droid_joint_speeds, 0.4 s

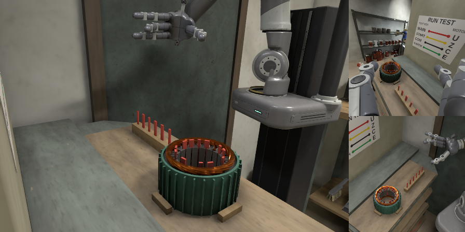R joints 44 1 -3 132 30 119 -93, 434 -24 371, 47 87 -17, 88 -46 12, 143, tips 0 -85 177, 30 124 158, 0 81 179, -30 124 158. Torso joints 735. Camera 713 689 363, -35 -88 -33, -93 36 3

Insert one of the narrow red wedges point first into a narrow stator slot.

[-0.14, -0.24, 0.15, 0.01, 0.17, -0.73, 0.40, 0.25, 0.000, 0.021, 0.000, 0.000, 0.000, 0.000, 0.000, -0.037, -0.001, 0.000, 0.000, 0.000, 0.000]
